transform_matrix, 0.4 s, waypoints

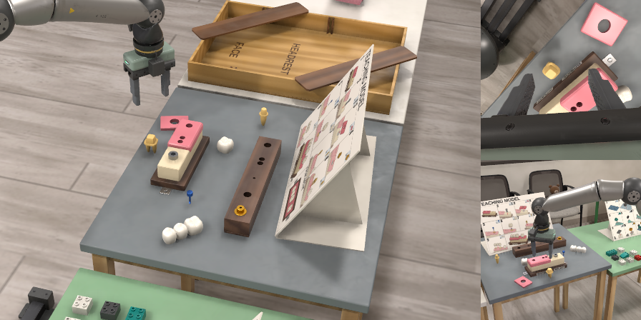R 411 -497 922, 0 1 -100, 49 -87 -1, 66. Base. Camera -1187 -549 1979, 78 -8 -62, -8 -100 3
matrix: 0.874 0.486 0.000 0.411 0.486 -0.874 0.006 -0.497 0.003 -0.005 -1.000 0.922; gripper: 0.066
base: 0.000 0.000 0.000

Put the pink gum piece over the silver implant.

matrix: 0.402 0.916 0.003 0.457 0.916 -0.402 0.001 -0.530 0.002 0.003 -1.000 0.903
